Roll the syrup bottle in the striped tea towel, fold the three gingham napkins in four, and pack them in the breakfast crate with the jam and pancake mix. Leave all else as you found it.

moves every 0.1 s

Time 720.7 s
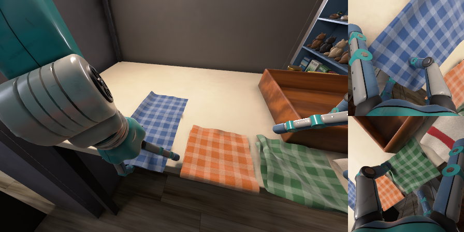C540 R569542285508594533478534409080t500453623i596500608m500546623r404500609e614438262 L482568298509592539522460589031t500515623i594500610m500471623r406500610e439469315 E514540

L499498497t500498500m500513500
L499497496m500512500
L500497497499500500500t500497499m500504498
L500497498497500500500t500492497i499500500m500510495r501500500
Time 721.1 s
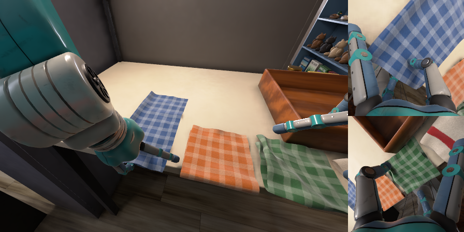C540 R569542285508594533478534409080t500453623i596500608m500546623r404500609e614438262 L482567297509592537522462590020t500512623i595500610m500479623r405500610e438469315 E514540

L500497498496499501500t500491497i499500501m500509495r501500501
L499498497496500501500i498500502m500508497r502500502
L499500497497500501500
L499501497496500501500i499500501m500504499r501500501e502496500
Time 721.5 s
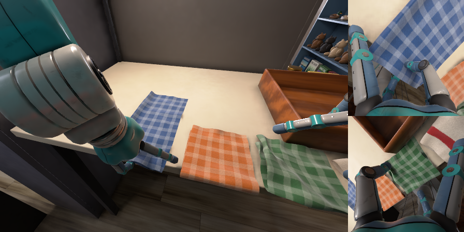C540 R569542285508594533478534409080t500453623i596500608m500546623r404500609e614438262 L482567296508594532522467592005t500504620i592500612m500486620r408500612e437468315 E514540

L500500497496500501500t500498499i498500501m500504499r502500501
L500500497496500501500t500497499i498500502m500505499r502500502
L500500498496500501500t500496498i498500502m500505498r502500502
L500499499496500500500t500495498i495500503m500506497r505500503
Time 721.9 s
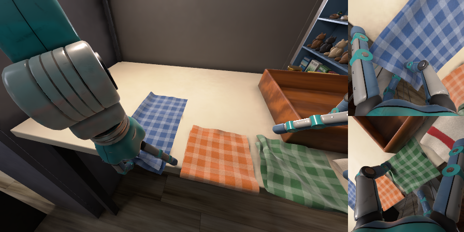C540 R569542285508594533478534409080t500453623i596500608m500546623r404500609e614438262 L482568295506596526523473594000t500503620i590500614m500489619r410500614e438466315 E514540

L500499500496500500500t500494497i496500503m500507496r504500503
L500499500497500501500t500496499m500505498
L499499500498500501500t500498499i499500500m500502499r501500500
Lt500500501i501500499m500501500r499500499
